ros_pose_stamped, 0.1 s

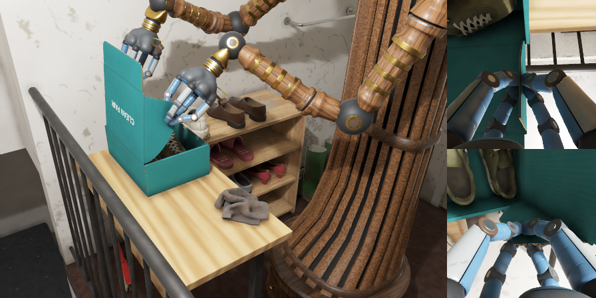R 707 -446 270, 50 2 -87, 64 -68 35, 3, tips 0 -11 177, 11 0 177, -1 11 178, -10 1 177. L 687 -161 241, 75 -1 -66, -45 72 -52, 1, tips 0 10 177, 11 -1 178, 0 -10 178, -12 1 178. Base. Camera 1120 840 777, -45 -73 -51, -85 52 1
right_pose: {position: {x: 0.7065, y: -0.4462, z: 0.2702}, orientation: {x: 0.885, y: 0.386, z: 0.241, w: 0.094}}
right_gripper: {position: 0.0026}
right_thumb: {thumb_x: 0.0000, thumb_y: -0.0109, thumb_z: 0.1765}
right_index: {index_x: 0.0108, index_y: 0.0002, index_z: 0.1772}
right_middle: {middle_x: -0.0010, middle_y: 0.0113, middle_z: 0.1781}
right_ring: {ring_x: -0.0105, ring_y: 0.0013, ring_z: 0.1772}
left_pose: {position: {x: 0.6869, y: -0.1612, z: 0.2406}, orientation: {x: -0.338, y: 0.847, z: -0.156, w: 0.380}}
left_gripper: {position: 0.0008}
left_thumb: {thumb_x: 0.0000, thumb_y: 0.0105, thumb_z: 0.1770}
left_index: {index_x: 0.0112, index_y: -0.0010, index_z: 0.1779}
left_middle: {middle_x: -0.0001, middle_y: -0.0100, middle_z: 0.1783}
left_ring: {ring_x: -0.0116, ring_y: 0.0009, ring_z: 0.1783}
base: {forward: 0.0000, left: 0.0000, turn_left: 0.000}

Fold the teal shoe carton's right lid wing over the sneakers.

right_pose: {position: {x: 0.6864, y: -0.4439, z: 0.2533}, orientation: {x: 0.882, y: 0.371, z: 0.269, w: 0.108}}
right_gripper: {position: 0.0000}
right_thumb: {thumb_x: 0.0010, thumb_y: 0.0089, thumb_z: 0.1623}
right_index: {index_x: -0.0161, index_y: 0.0097, index_z: 0.1572}
right_middle: {middle_x: 0.0003, middle_y: -0.0226, middle_z: 0.1516}
right_ring: {ring_x: 0.0236, ring_y: -0.0018, ring_z: 0.1502}
left_pose: {position: {x: 0.6709, y: -0.1673, z: 0.2243}, orientation: {x: -0.339, y: 0.812, z: -0.169, w: 0.443}}
left_gripper: {position: 0.0000}
left_thumb: {thumb_x: 0.0020, thumb_y: -0.0135, thumb_z: 0.1591}
left_index: {index_x: -0.0226, index_y: 0.0043, index_z: 0.1530}
left_middle: {middle_x: -0.0053, middle_y: 0.0303, middle_z: 0.1442}
left_ring: {ring_x: 0.0225, ring_y: -0.0130, ring_z: 0.1522}
base: {forward: 0.0002, left: 0.0000, turn_left: 0.000}
